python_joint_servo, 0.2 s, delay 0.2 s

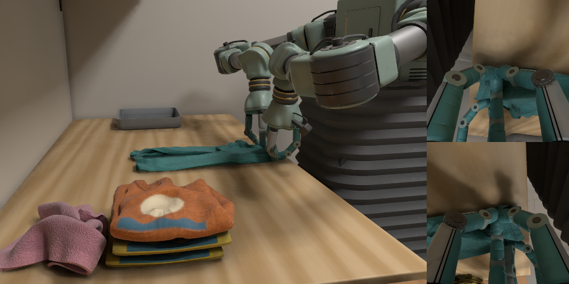R joints 74 32 -89 132 101 -94 -7, 339 -46 14, 0 26 -97, -71 68 18, 0, tips 0 -7 143, 4 4 143, -6 2 142. L joints 75 33 -91 134 -136 92 118, 334 51 15, 0 -26 -97, 71 68 -18, 2, tips 0 9 144, 7 -6 143, -5 -6 143. Torso joints 260. Base. Camera 667 963 289, -18 -95 -24, -98 19 0
right.servo_j([1.291, 0.561, -1.556, 2.304, 1.756, -1.642, -0.128])
right.gripper.move(0.000)
right.move_thumb(0.000, -0.007, 0.143)
right.move_index(0.004, 0.004, 0.143)
right.move_middle(-0.006, 0.002, 0.142)
left.servo_j([1.310, 0.579, -1.584, 2.335, -2.372, 1.614, 2.057])
left.gripper.move(0.002)
left.move_thumb(0.000, 0.009, 0.144)
left.move_index(0.007, -0.006, 0.143)
left.move_middle(-0.005, -0.006, 0.143)
torso.move(0.260)
base.move(0.000, 0.000, 0.000)

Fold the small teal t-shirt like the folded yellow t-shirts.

right.servo_j([1.311, 0.562, -1.553, 2.309, 1.778, -1.642, -0.122])
right.gripper.move(0.020)
right.move_thumb(0.000, 0.012, 0.131)
right.move_index(-0.018, -0.011, 0.123)
right.move_middle(0.018, -0.010, 0.123)
left.servo_j([1.321, 0.576, -1.574, 2.338, -2.356, 1.623, 2.057])
left.gripper.move(0.017)
left.move_thumb(0.000, -0.010, 0.132)
left.move_index(-0.016, 0.009, 0.124)
left.move_middle(0.017, 0.010, 0.123)
